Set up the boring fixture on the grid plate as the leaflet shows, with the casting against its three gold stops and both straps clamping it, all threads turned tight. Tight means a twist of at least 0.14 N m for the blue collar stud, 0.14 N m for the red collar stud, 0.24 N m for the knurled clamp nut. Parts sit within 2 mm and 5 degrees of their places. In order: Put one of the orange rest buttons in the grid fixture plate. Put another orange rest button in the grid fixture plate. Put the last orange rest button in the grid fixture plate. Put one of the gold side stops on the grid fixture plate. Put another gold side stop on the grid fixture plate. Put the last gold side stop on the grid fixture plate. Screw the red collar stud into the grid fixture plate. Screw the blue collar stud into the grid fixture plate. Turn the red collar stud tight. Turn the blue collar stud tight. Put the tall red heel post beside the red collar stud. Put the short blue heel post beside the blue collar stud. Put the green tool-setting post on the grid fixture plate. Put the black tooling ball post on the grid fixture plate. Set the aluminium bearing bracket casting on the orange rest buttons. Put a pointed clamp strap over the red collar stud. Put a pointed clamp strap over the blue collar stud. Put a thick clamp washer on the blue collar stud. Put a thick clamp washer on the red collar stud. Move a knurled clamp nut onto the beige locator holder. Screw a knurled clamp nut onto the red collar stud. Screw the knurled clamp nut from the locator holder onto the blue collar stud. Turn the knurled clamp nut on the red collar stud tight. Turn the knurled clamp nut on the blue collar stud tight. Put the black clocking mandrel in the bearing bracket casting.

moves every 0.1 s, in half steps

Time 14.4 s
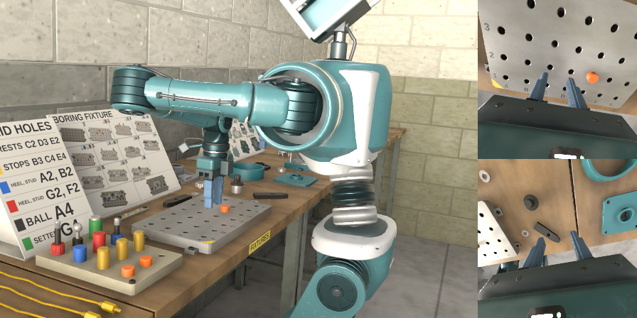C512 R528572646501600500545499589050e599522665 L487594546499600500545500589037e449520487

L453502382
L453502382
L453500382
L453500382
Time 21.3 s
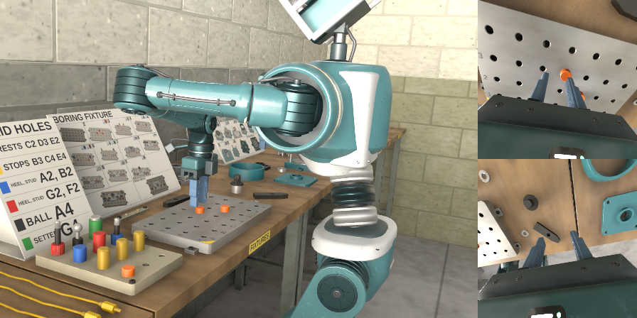C512 R528572646501600500545499589050e599523665 L477595556499600500545501589034e450520492

L470480392e507480380
L467496378e519490363
L465502375e532496355
L466502373e550504357
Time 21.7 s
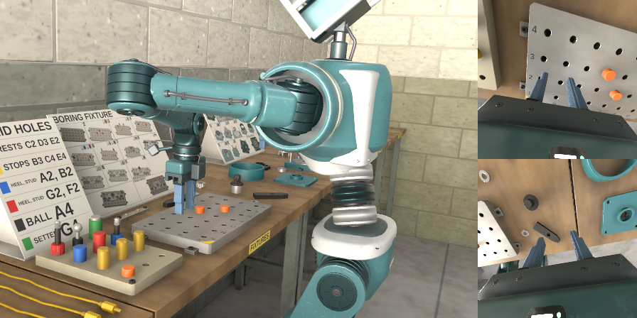C512 R528572646501600500545499589050e599522665 L470594531499600501545500589037e453517464

L468500374e566506358
L468500374
L466498373
L466502373
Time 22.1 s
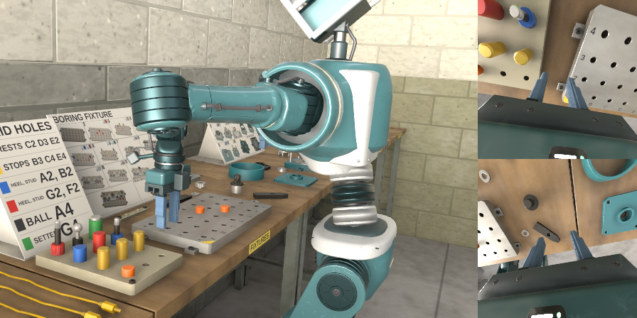C512 R528572646501600500545499589050e599522665 L464594505499600501545500589037e470520435

L466500373
L466500373
L464502371
L465502377e599532459
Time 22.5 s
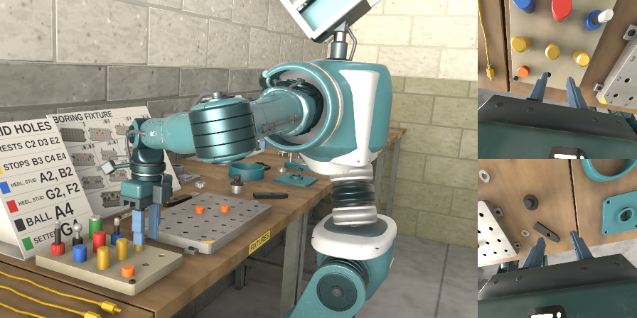C512 R528572646501600500545499589050e599522665 L457594482499600501545499589037e495526417

L468502386
L475510413
L487522452
L494524485
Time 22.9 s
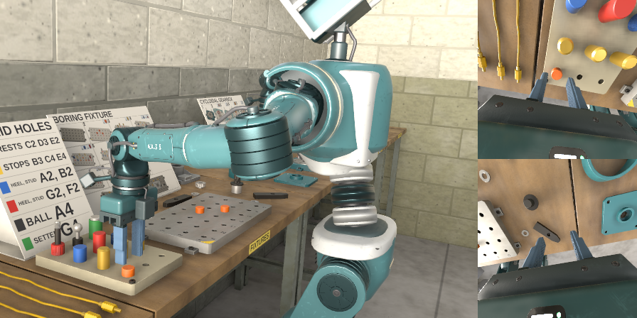C512 R528572646501600500545499589050e599522665 L453597464500600501545499589037e507530413

L498514498
hold
hold
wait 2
L498512500
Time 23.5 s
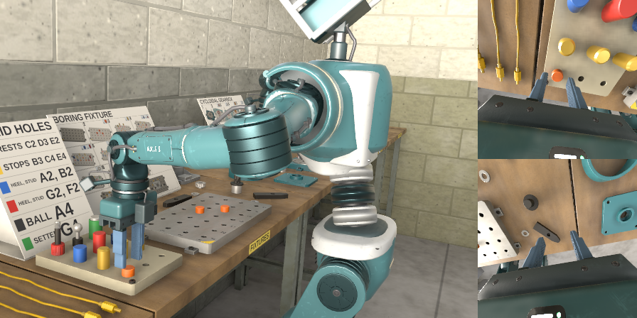C512 R528572646501600500545499589050e599522665 L452598464499600500545500589037e507530413

L498524500
L500528500
L502522500500500500477
L500512500
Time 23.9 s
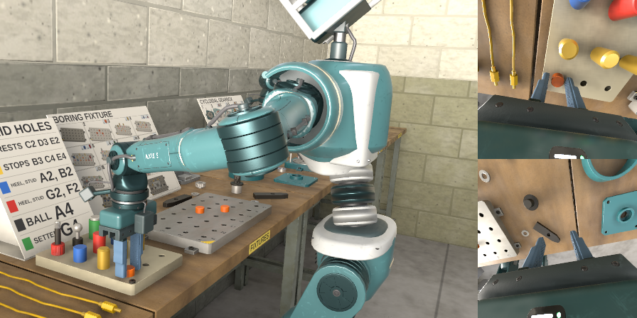C512 R528572646501600500545499589050e599522665 L452603464499600500545500589028e505529413

hold
hold
L500498500
L500486500
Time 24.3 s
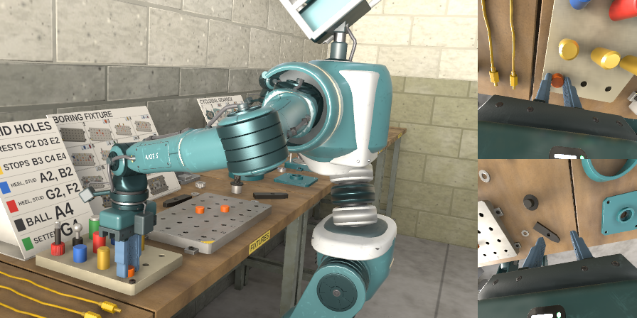C512 R528572646501600500545499589050e599522665 L452603464499600500545500589023e505529413

L502468504
L509450525
L520442555e483506506
L533460586
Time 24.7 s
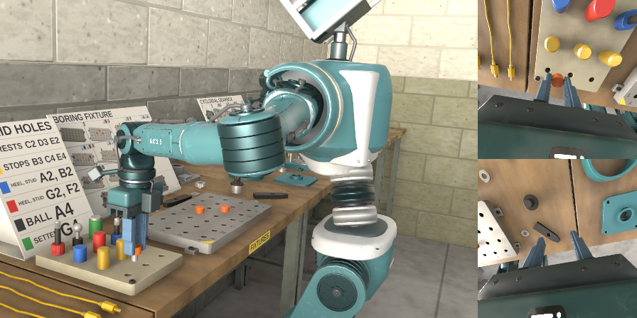C512 R528572646501600500545499589050e599522665 L455593471499600500545500589023e505530413

L542484609
L549500622500500498500
L549500624
L549500624
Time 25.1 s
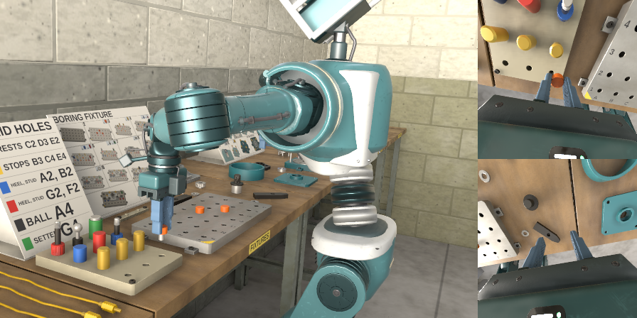C512 R528572646501600501545499589050e599522665 L465592496499600499545501589023e485524422

L549500624e378464601
L549500624e384468624
L549500624e394470639
L549500626
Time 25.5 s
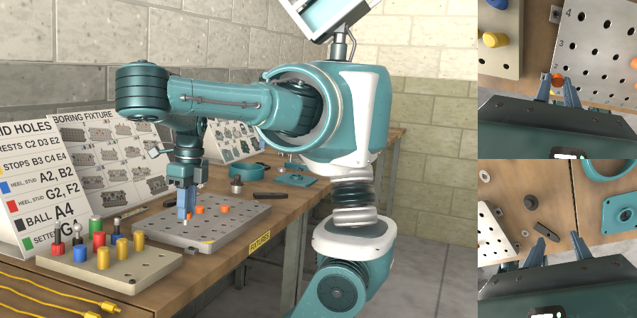C512 R528572646501600501545499589050e599523665 L475592521499600499545501589023e461517447

L547502624
L545502618
L541504605e471502632
L527516569
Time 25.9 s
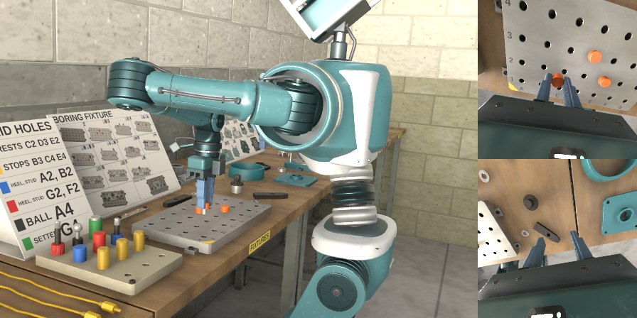C512 R528572646501600501545499589050e599522665 L484593543499600499545501589023e450517478

L513526532
L501520508
hold
L500502500
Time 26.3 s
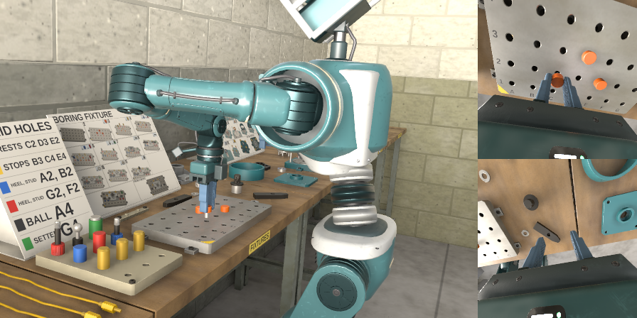C512 R528572646501600500545499590050e599522665 L484596545499600500545501589023e450519483

hold
hold
hold
L500504500
L502512500
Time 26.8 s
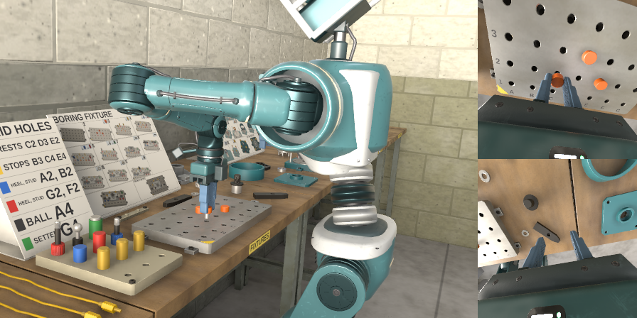C512 R528572646501600500545499589050e599522665 L485597545499600500545501589023e450519483

L502524500
L500530500
L500524500
L500516500
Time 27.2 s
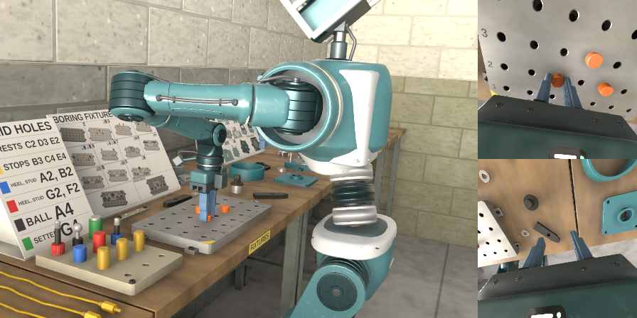C512 R528572646501600500545499589050e599522665 L485602545499600500545501589023e449522484

hold
hold
hold
L502502500500500500511
hold
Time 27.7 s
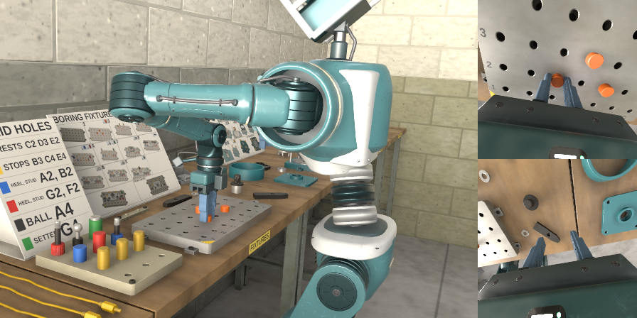C512 R528572646501600500545499589050e599522665 L485603545499600500545501589029e449523484

hold
hold
L498492500500498500500
L498476500500496500500
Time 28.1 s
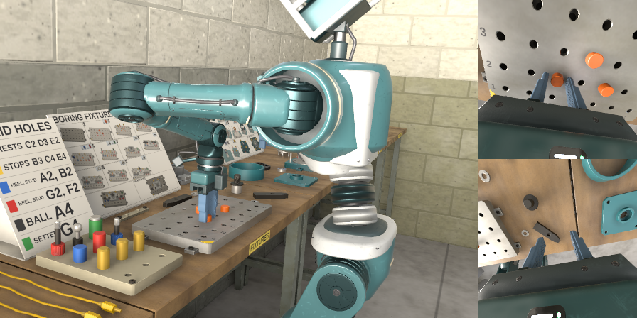C512 R528572646501600500545499589050e599522665 L485602545499600500544501590034e449523484

L493452489500488500500
L481428472500476500500e508450449
L462430444500466500500e516454407
L443456415500460500500
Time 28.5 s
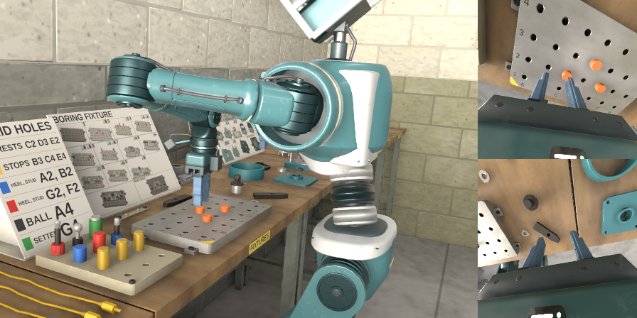C512 R528572646501600500545499589050e599522665 L479589537499600500527500596034e451515474

L431482394500456500503
L426496387500456500500
L426500387500456500500
L426502387498456500500
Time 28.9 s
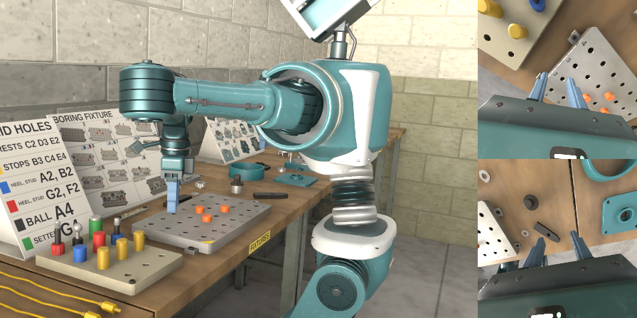C512 R528572646501600500545499589050e599522665 L464588514500600501495499600037e463517443

L427502391498458500500
L431502396498460500500
L446510420498468502500
L471524457498480502500
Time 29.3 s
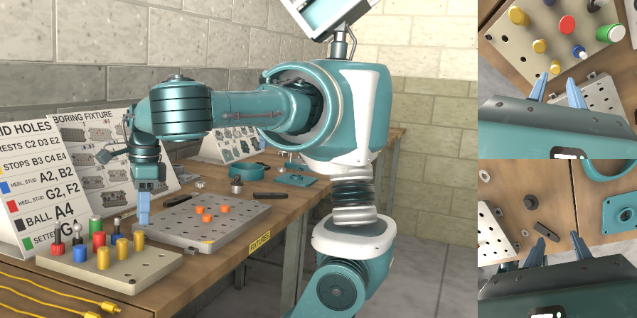C512 R528572646501600500545499589050e599522665 L452589496500600501470499595037e479522427

L489526487
L496514498
hold
hold
hold
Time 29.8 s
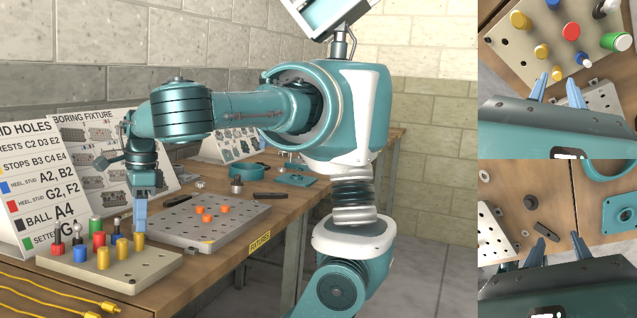C512 R528572646501600500545499589050e599522665 L451592495499600500469500595037e479522426

hold
L500510500
L500520500
L500530500
L500532500
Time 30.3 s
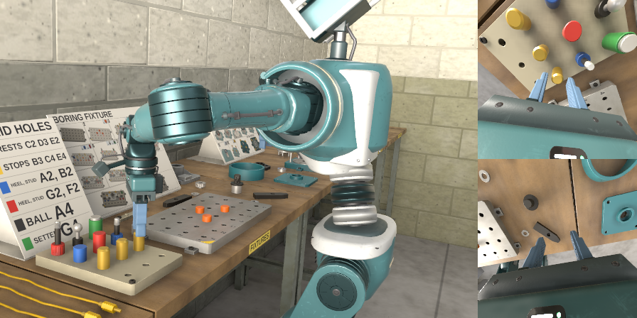C512 R528572646501600500545499589050e599522665 L451595495499600500469500595037e478523427

L500528500
L500520500500500500477
hold
L500504500
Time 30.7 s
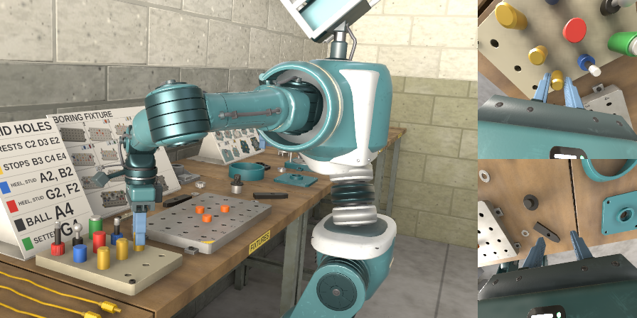C512 R528572646501600500545499589050e599522665 L451600495499600500469500595024e477524428

hold
L500498500
L500486500
L500468504
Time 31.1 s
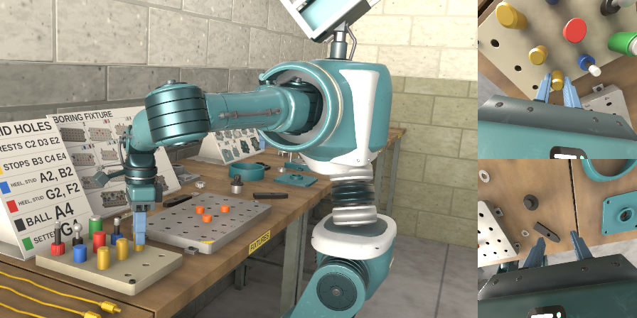C512 R528572646501600500545499589050e599522665 L451599495500600500469500595024e478524428

Re500502500 L506448523500510500500e493482507
L513440548500520500500
L521458585500528500500
L528484612500530500500
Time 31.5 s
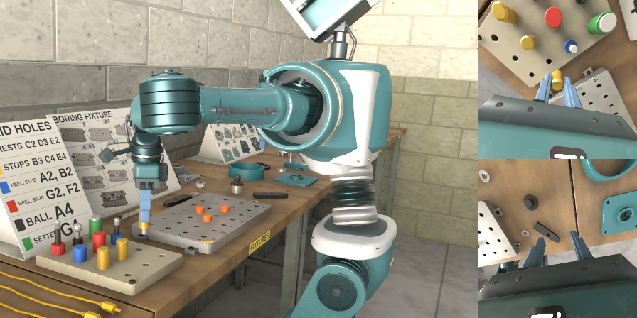C512 R528572646501600501545499589050e599522665 L454589504499600500480500598024e472520433

L534498627500532500500e413474613
L536500631500532500500e420476624
L534500630502532500500e435480634
L534500628502532498500
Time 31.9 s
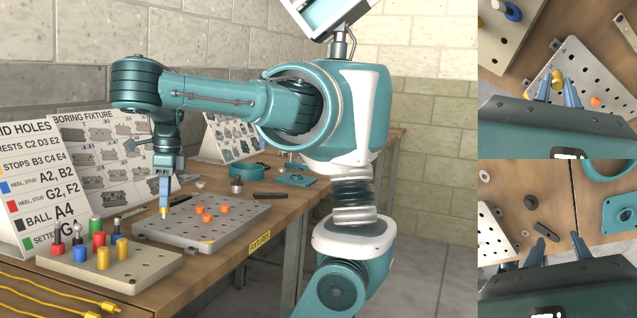C512 R528572646501600501545499589050e599523665 L461589531499600499503501600024e455515459

L532498628502532498500
L532498628502532500500
L534500628502532500500
L532500626502530500500e500504631
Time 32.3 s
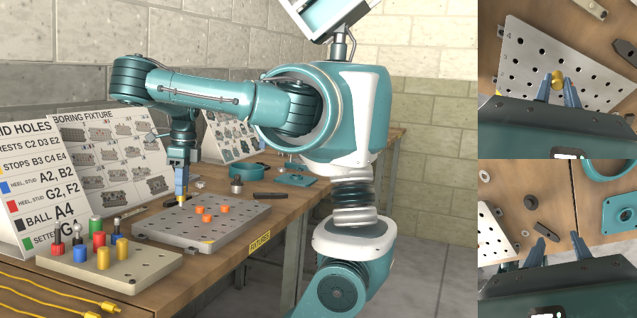C512 R528572646501600501545499589050e599523665 L468589557499600500526500597024e450515487

L531500620502530500500e511502624
L526502608502528500500e518506611
L517516566500518500500
L505524527502510500500
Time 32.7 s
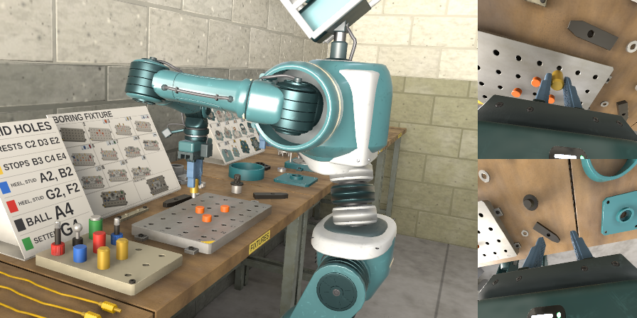C512 R528572646501600501545499589050e599522665 L473589578500600500543501590024e453517509

L498520504
hold
hold
hold
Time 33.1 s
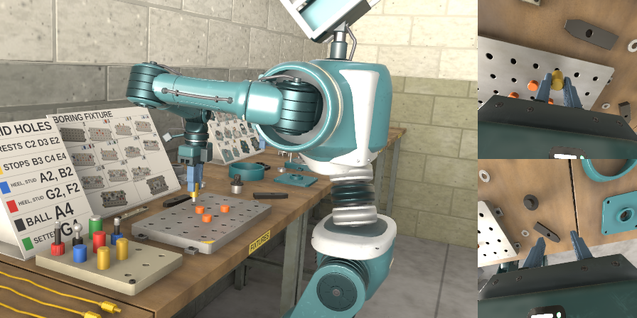C512 R528572646501600500545499589050e599522665 L474593579500600501545500589024e453519509

hold
L500506498
L500514498
L500524500
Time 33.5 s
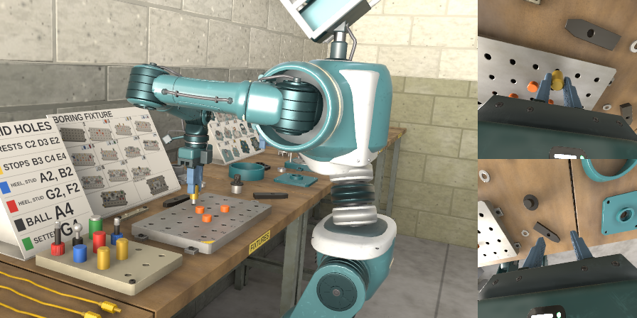C512 R528572646501600500545499589050e599522665 L473595579499600500545500589024e453519509

L500530500
L500526500498500502500
L500514500
L500504500500500500500
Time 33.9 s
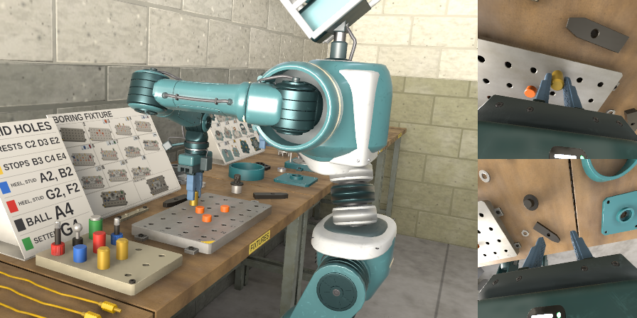C512 R528572646501600500545499589050e599522665 L473599579499600500545501589024e453522511

hold
hold
L500504500500500500511
hold
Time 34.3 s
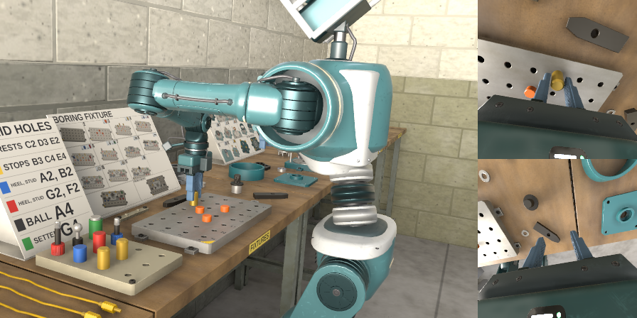C512 R528572646501600500545499589050e599522665 L473599579499600500545500589032e453522510

L500502500
hold
L500490500
L500476500
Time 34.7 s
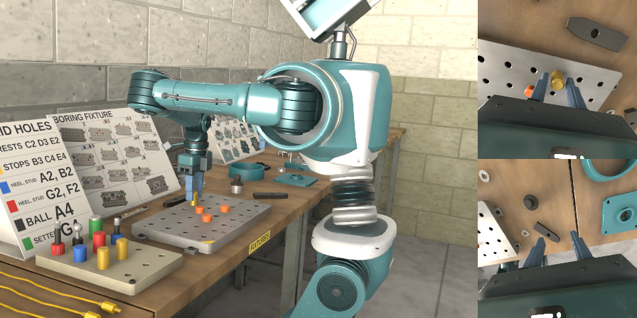C512 R528572646501600500545499589050e599522665 L473598579499600500545500589035e453522510

L497456490500496500500
L491440469500486500500
L481446438500478500500e489458434
L470474404500474500500
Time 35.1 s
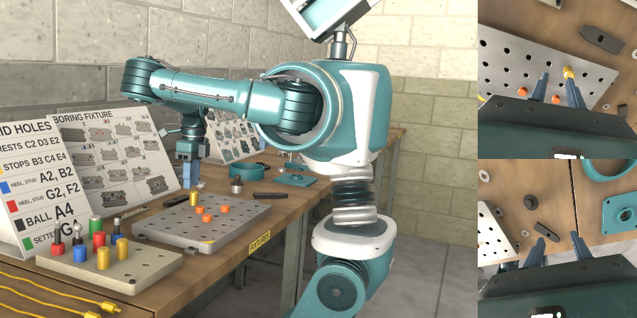C512 R528572646501600500545499589050e599523665 L471588570499600500535500594035e451516502

L465494381500474500500
L462500371498472500500
L464500371498472500500
L464500371498472500500e525498364
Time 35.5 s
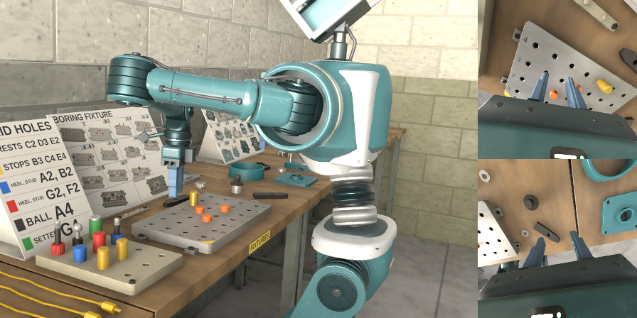C512 R528572646501600500545499589050e599523665 L463588544499600500516500599035e451515475

L464502373498472500500e537500363
L462500373500472500500e553504369
L462500373498472500500
L462500373498472500500
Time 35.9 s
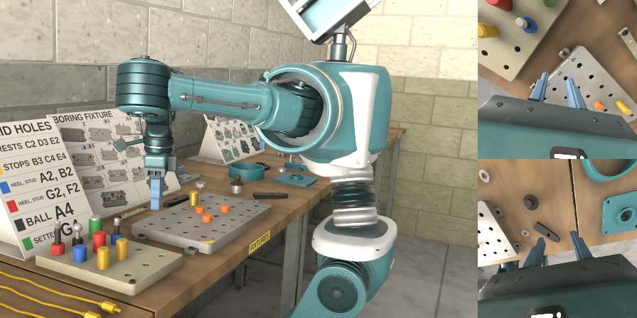C512 R528572646501600500545499589050e599523665 L455588517499600500495499600035e461516447

L462500373498474500500
L462502371498472500500
L463500375498472500500
L466500384498474500500
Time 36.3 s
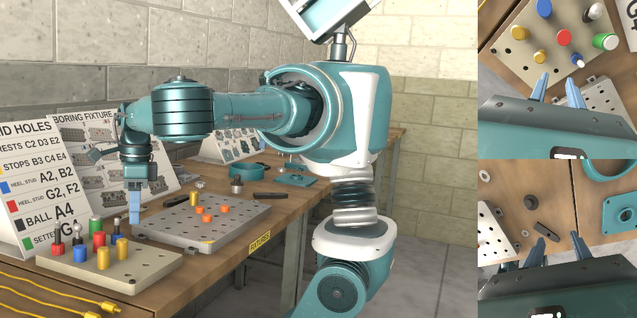C512 R528572646501600500545499589050e599523665 L448588492500600501476499597035e479522426

L473508413500480500500
L485524452498488500500
L494526485
hold
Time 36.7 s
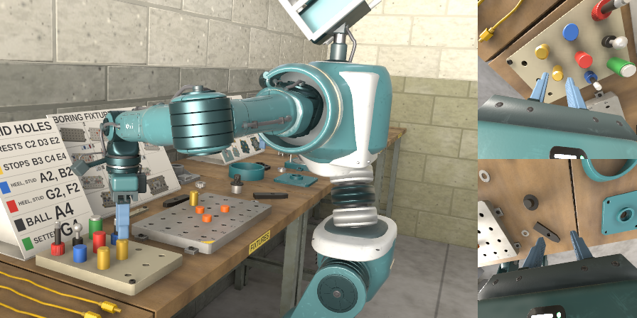C512 R528572646501600500545499589050e599523665 L445592483500600500468500595035e487525421

L500504502
hold
hold
hold
L500508500
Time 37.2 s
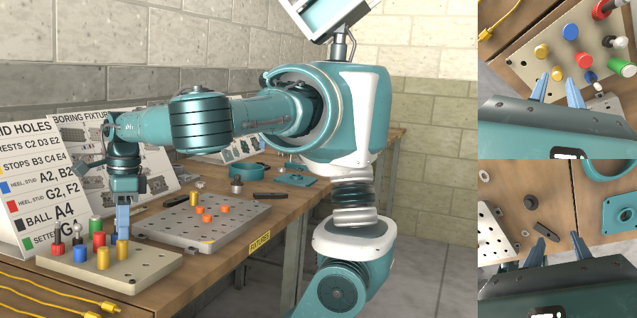C512 R528572646501600500545499589050e599523665 L445592483500600500469500595035e487525421

L500518500
L500530500
L500534500
L500528502
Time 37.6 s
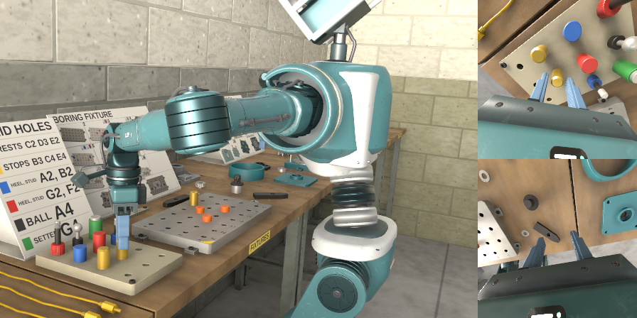C512 R528572646501600500545499589050e599523665 L445598483500600500469500595035e486525422

L500518502502500500480e496494502
L500510500
hold
hold
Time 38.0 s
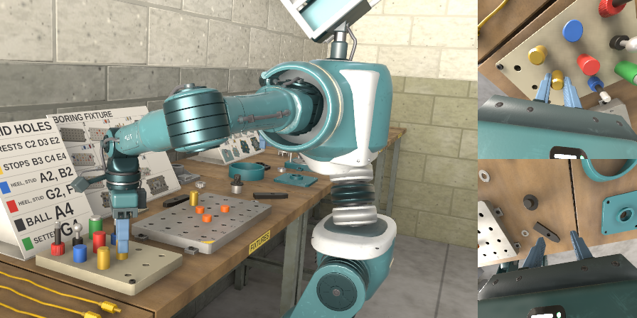C512 R528572646501600500545499589050e599522665 L445599483500600500469500595024e485524422

L500500500
L500486500
L502468504500502500500
L507448529500512502500
L514442560500524500500
